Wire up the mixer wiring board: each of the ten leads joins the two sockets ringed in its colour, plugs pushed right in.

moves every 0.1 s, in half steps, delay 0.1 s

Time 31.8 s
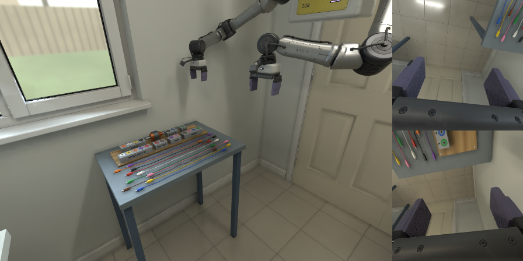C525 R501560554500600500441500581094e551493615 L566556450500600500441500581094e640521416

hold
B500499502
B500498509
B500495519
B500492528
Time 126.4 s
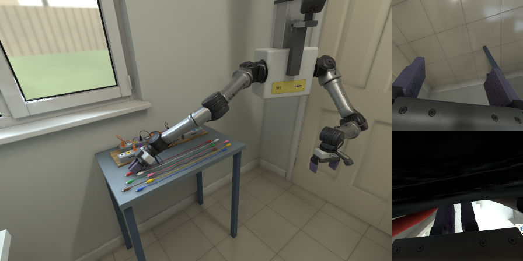C525 R415640438429553453556500417013e518573464 L646655446500600500401500485094e710620496

hold
hold
R500502500500500500488
hold
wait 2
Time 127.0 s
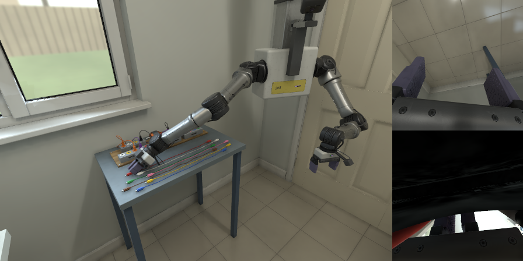C525 R415640438429553453555500417007e518573464 L646655446500600500401500485094e710620496

hold
hold
hold
hold
R506480504
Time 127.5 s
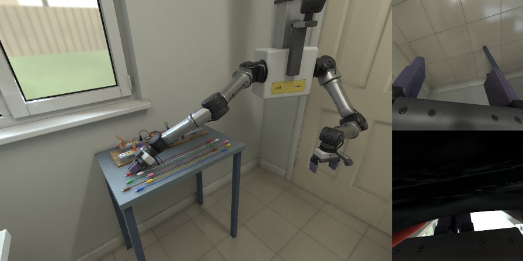C525 R415640438429553453555500417005e518573464 L646655446500600500401500485094e710620496

R513456511
R523432518502496498500
R534422521504492494500
R557424511511478485500
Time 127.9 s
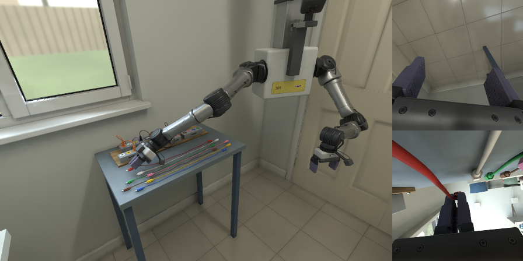C525 R419630441431554452557500418005e522561459 L646655446500600500401500485094e710620496

R581434497520464478500e530406478 Le500502500
R593448494526456474500
R597460498530454474500
R593468510534452477500
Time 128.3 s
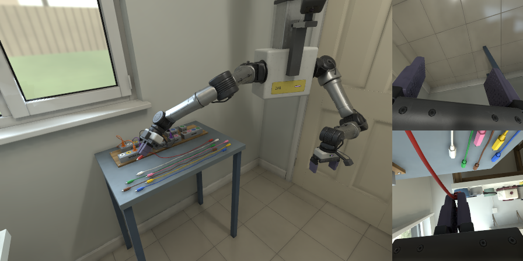C525 R435617441453570447576501435005e529543454 L646655446500600500401500485094e710620496

R589472522536450479500
R579476535538448481500
R570480546539448485500
R557484559543448492500
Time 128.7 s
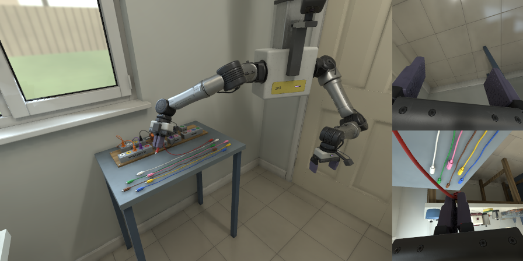C525 R453611447482588455594502466005e535537452 L646655446500600500401500485094e710620496

R545488566543448496500
R526490570544448500500
R510492575544448504500
R492496576544448508500e502528496
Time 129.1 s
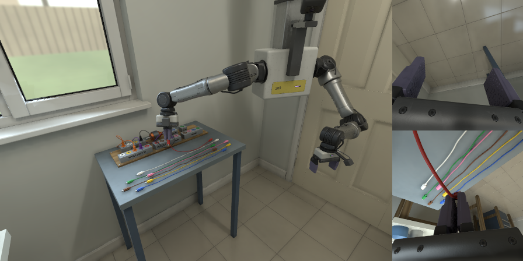C525 R461608460495598480600506504005e539541450 L646655446500600500401500485094e710620496

R478498572541450512500e494532499
R460500567539450515500e490542501
R447504560537448519500
R434508549534448523500
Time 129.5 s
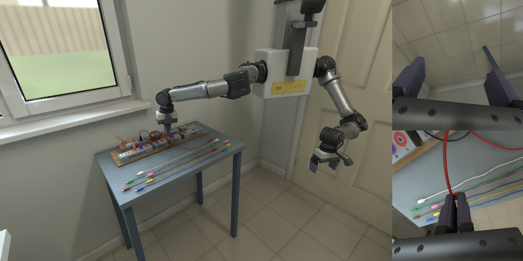C525 R455608475489599507591508541005e537549450 L646655446500600500401500485094e710620496

R423512538530450527500
R416516525528450530500
R412522515523452532500
R421536507518458528500
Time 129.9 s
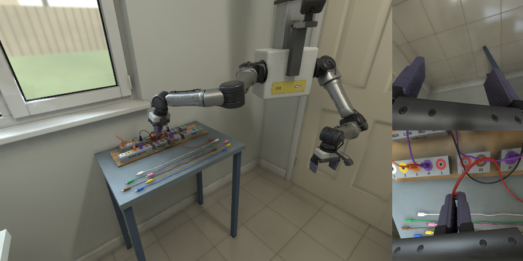C525 R439610482465592519567510573005e533561453 L646655446500600500401500485094e710620496

R435546507512466523500
R459548509507480515500
R481544508
R494528505
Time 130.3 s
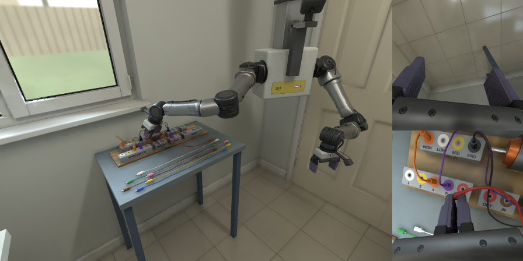C525 R427619484449584518550511586005e529571456 L646655446500600500401500485094e710620496

hold
hold
hold
hold
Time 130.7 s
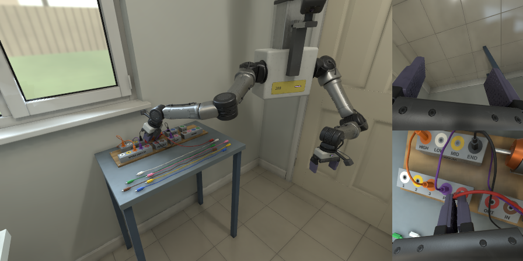C525 R427622484449584518550512586005e529571457 L646655446500600500401500485094e710620496

hold
hold
R502500498
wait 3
R500506502504500498500
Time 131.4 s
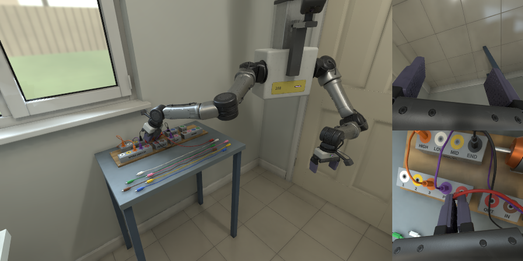C525 R427622484449584518550512586005e529571457 L646655446500600500401500485094e710620496

R500512502506500499500
R500514502506500497500
R500514500506500497500
R500514500
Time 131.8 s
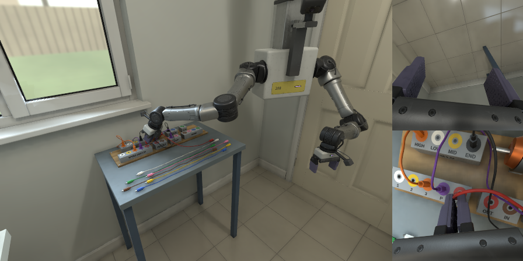C525 R427624484451584522550507586005e528574457 L646655446500600500401500485094e710620496

R502516500
R502516500e498502502
R504520498
R506524499
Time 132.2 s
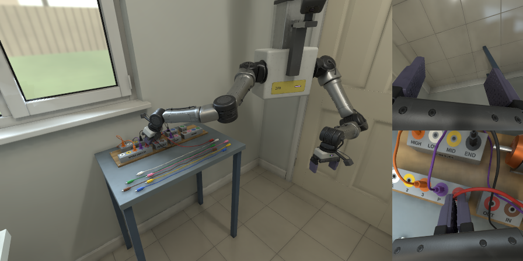C525 R427627484450584523550506586005e529575458 L646655446500600500401500485094e710620496

R510530499
R510528499
R510528499
hold
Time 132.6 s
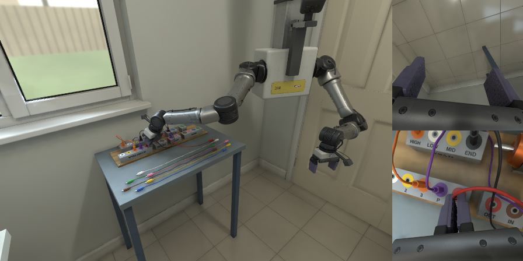C525 R427628484449583523550507586005e530576457 L645655446500600500401500485094e710620496

hold
R506516501498500496500
R502504500500500498512
R500502500500500500500
hold
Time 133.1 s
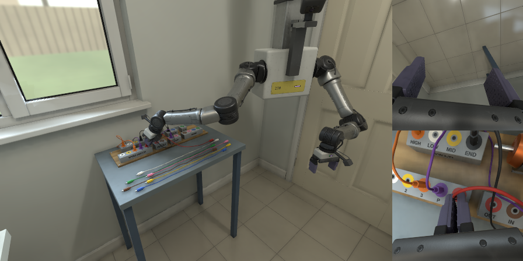C525 R427628484448582524550506586005e530577458 L646655446500600500401500485094e710620496

hold
R500496498
R514480495
R531462493
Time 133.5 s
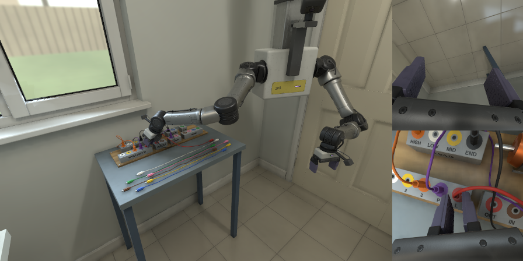C525 R427627484448582524550507586017e531576457 L646655446500600500401500485094e710620496

R557448493498498496500
R581442495495494490500e557442463
R598450504490484477500e549422466
R605464513485474463500
